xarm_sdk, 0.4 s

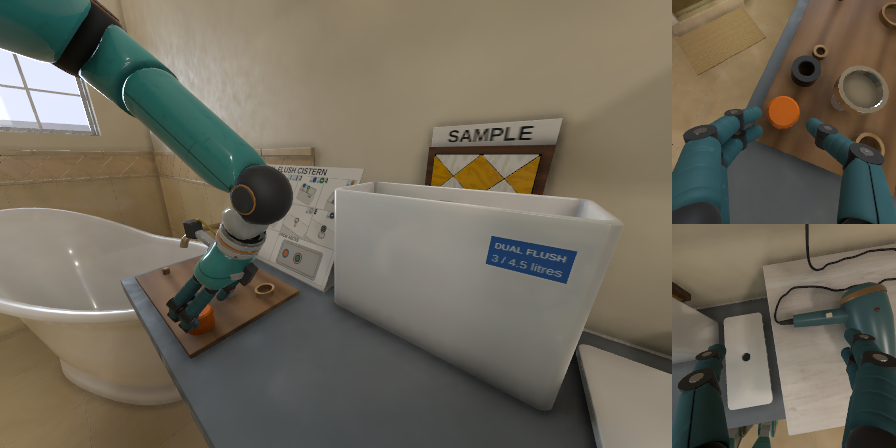R 457 -247 1115, 58 -1 -81, -2 -100 0, 126, tips 0 -75 146, 12 74 147, -12 74 147. L 242 445 839, -25 52 -82, 90 43 0, 48, tips 0 33 146, 12 -32 147, -12 -32 147. Base. Head 46 17. Camera 173 67 1078, 67 68 -30, 72 -70 0
right.set_servo_cartesian([457.2, -246.6, 1114.7, -179.9, -35.6, -1.1])
right.set_gripper_position(850)
right.move_thumb(0.0, -75.0, 145.6)
right.move_index(11.5, 73.7, 146.7)
right.move_middle(-11.5, 73.7, 146.7)
left.set_servo_cartesian([242.2, 445.0, 838.8, 179.9, -35.1, 115.4])
left.set_gripper_position(326)
left.move_thumb(0.0, 33.4, 145.7)
left.move_index(11.5, -32.2, 146.5)
left.move_middle(-11.5, -31.8, 146.9)
base.move(0.0, 0.0, 0.0)
head.move(45.7, 17.2)

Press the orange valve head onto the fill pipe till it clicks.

right.set_servo_cartesian([457.1, -246.5, 1114.9, -179.9, -35.6, -1.1])
right.move_thumb(0.0, -74.9, 145.6)
right.move_index(11.5, 73.6, 146.8)
left.set_servo_cartesian([234.5, 460.8, 815.2, 179.3, -35.2, 115.8])
left.set_gripper_position(298)
left.move_thumb(0.0, 32.3, 145.7)
left.move_index(11.5, -31.2, 146.5)
left.move_middle(-11.5, -30.7, 146.9)
head.move(45.6, 17.2)
